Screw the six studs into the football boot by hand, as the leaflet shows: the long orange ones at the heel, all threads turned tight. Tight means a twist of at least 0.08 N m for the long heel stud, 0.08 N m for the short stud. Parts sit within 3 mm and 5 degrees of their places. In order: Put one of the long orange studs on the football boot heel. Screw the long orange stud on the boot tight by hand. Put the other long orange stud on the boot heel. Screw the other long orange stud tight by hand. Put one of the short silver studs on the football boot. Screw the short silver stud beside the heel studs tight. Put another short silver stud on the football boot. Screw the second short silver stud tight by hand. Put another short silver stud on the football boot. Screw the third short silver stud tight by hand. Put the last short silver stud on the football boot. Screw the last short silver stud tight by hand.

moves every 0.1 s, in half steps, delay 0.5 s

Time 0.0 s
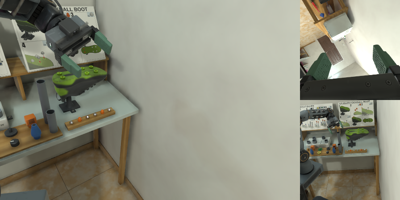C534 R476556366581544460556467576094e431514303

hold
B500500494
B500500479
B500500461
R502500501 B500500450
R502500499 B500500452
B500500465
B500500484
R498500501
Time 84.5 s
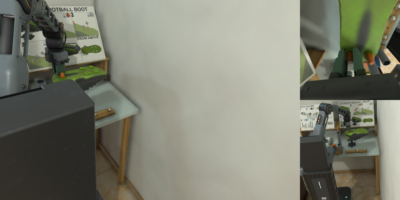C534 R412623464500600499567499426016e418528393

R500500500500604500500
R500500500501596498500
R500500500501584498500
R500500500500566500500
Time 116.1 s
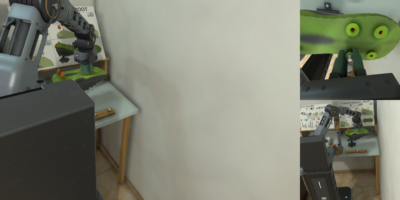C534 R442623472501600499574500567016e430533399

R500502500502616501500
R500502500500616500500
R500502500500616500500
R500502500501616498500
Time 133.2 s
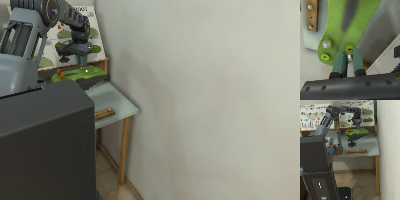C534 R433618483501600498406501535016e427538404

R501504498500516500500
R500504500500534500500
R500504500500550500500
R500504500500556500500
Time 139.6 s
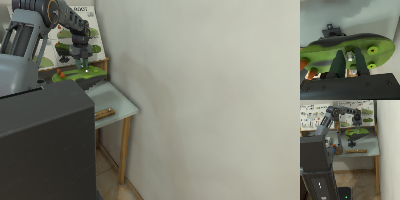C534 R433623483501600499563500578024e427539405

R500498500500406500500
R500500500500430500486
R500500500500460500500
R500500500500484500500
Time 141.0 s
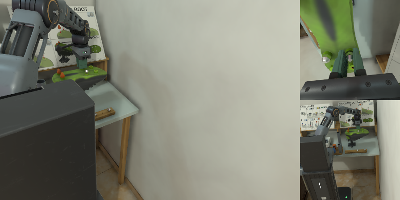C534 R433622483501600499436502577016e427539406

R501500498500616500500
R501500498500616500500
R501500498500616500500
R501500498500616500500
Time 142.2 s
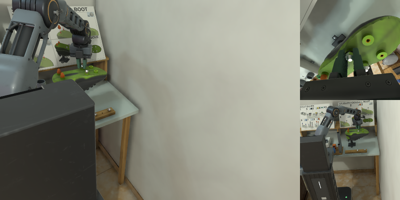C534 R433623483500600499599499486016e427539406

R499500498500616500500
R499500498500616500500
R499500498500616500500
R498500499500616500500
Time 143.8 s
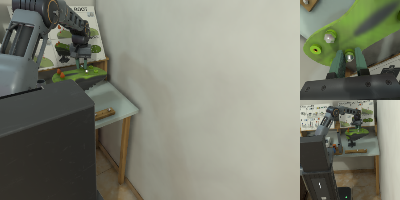C534 R433623483501600498401500483024e427539406

R500500500500384500500
R500500500499384502500
R500500500499384502500
R500500500498384499500
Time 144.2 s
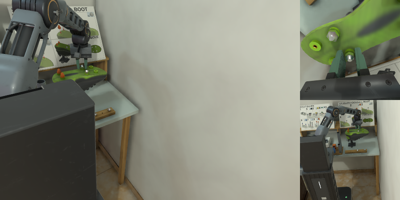C534 R433623483501600499412500453024e427539406

R500500500498384499500
R500500500500384500500
R502500501499384502500
R500498500499386502500
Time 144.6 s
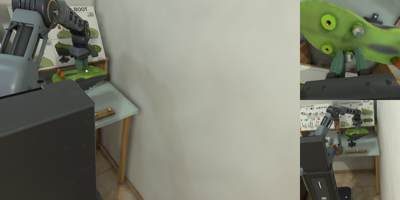C534 R433623483500600499476499403024e427539406

R500500500500386500500
R500500500500384500500
R500500500498384499500
R500500500498384499500
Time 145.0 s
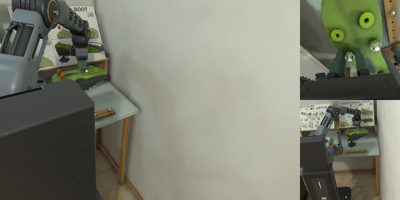C534 R433623483501600499547499412024e427539406

R498500499500384500500
R500500500500384500500
R500500500500386500500
R500500500498386499500
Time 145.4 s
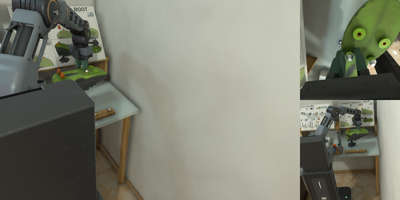C534 R433623483501600499599499485024e427539406

R500498500498384499500
R500500500499384502500
R500500500499384502500
R500500500500384500500
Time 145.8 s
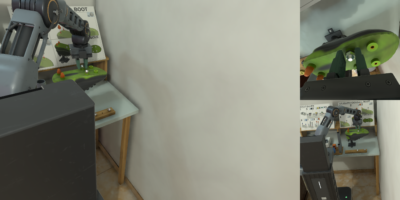C534 R433623483501600499578500563024e427539406

R500500500500388500500
R500500500500406500500
R500500500500430500486
R500500500500460500500
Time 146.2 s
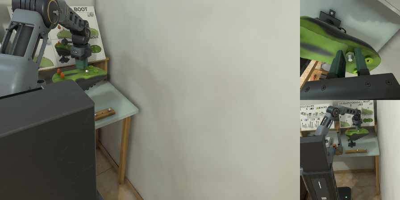C534 R433623483500600499516501599024e427539406

R500500500500484500500
hold
hold
hold
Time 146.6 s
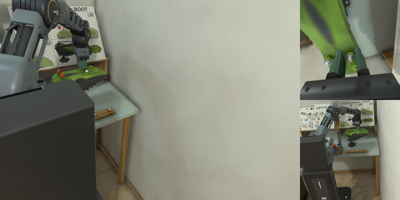C534 R433623483501600499442501582024e427539406

hold
hold
hold
R500500500500546500490
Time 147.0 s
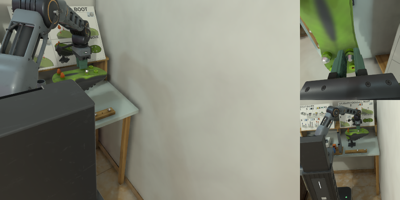C534 R433623483501600499436501577016e427539406

R500500500500592500500
R500500500500614500500
R500500500500616500500
R501500498500616500500
R501500498501616498500
R501500498500616500500
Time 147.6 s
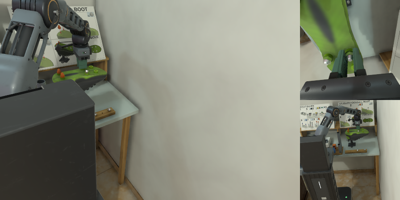C534 R433623483500600499464501593016e427539406

R501500498500616500500
R499500498500616500500
R499500498500616500500
R499500498500616500500
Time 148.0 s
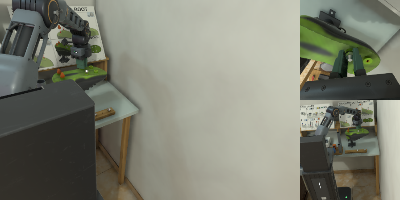C534 R433623483501600499544500590016e427539406

R499500498500616500500
R499500498500616500500
R499500498500616500500
R499500498500616500500
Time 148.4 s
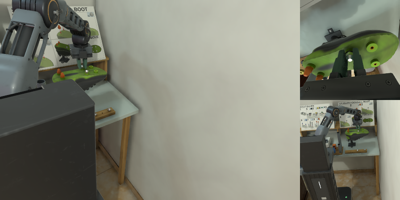C534 R433623483501600499593500537016e427539406

R499500498500616500500
R499500498500616500500
R499500498500616500500
R499500498500616500500
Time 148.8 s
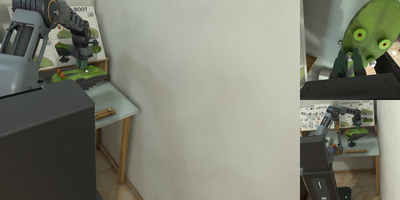C534 R433623483501600499585499447016e427539406

R499500498501616498500
R498500499501616498500
R498500499500616500500
R498500499500616500500
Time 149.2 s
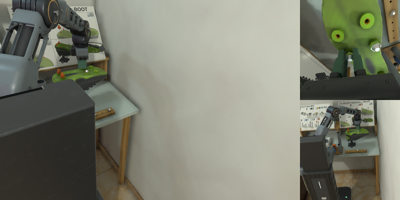C534 R433623483500600499518499402016e427539406

R498500499500612500510
R498500499502594501509
R498500499502572501500
R498500499500540500500
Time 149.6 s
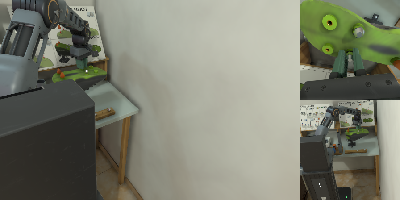C534 R433623483501600499439500421016e427539406

R500500500
hold
R500500500500490500500
R500500500500452500500
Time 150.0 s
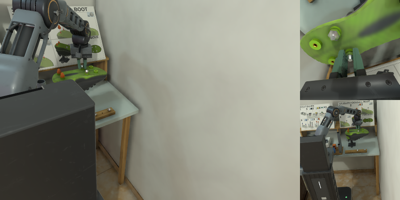C534 R433623483500600499403500477023e427539406

R500500500500412500500
R500500500500388500500
R500500500500384500500
R500500500500384500500
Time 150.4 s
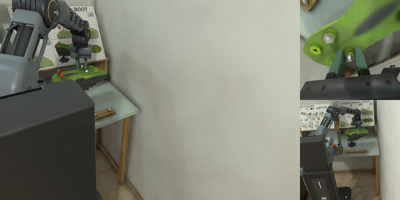C534 R433623483500600499402500481025e427539406

R500498500500384500500
R500498500498384499500
R500500500498386499500
R500502500498386501500
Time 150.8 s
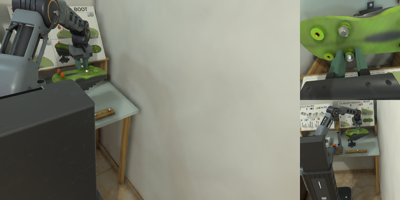C534 R433623483501600499439500421025e427539406

R500500500499384502500
R502498501499384502500
R500498500500384500500
R500500500500386500500
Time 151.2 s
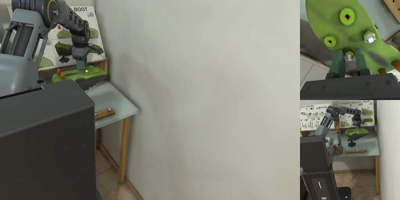C534 R433623483501600499517499401025e427539406

R500500500500384500500
R500500500498384499500
R500500500498384499500
R498500499500384500500
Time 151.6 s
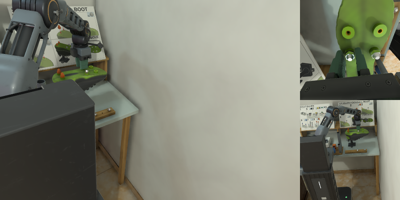C534 R433623483500600499578499438025e427539406

R500500500500384500500
R501500498500384500500
R500500500498386499500
R500500500498386499500
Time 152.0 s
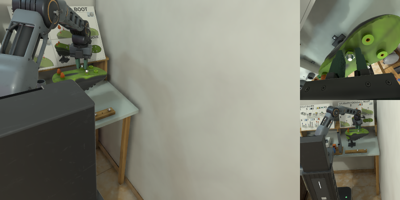C534 R433623483501600499599499516025e427539406

R500500500499384502500
R500500500499384502500
R500500500500388500500
R500500500500406500500
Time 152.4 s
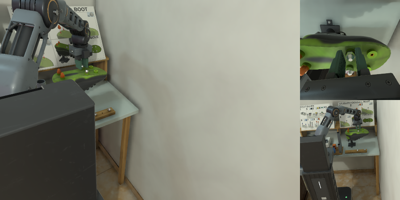C534 R433623483501600499546500589025e427539406

R500500500500428500485
R500500500500458500500
R500500500
hold
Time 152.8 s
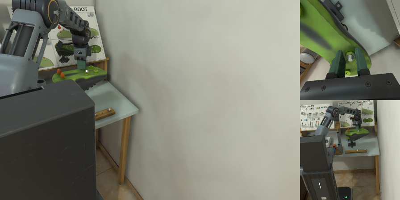C534 R433623483501600499466501594025e427539406

hold
hold
hold
hold
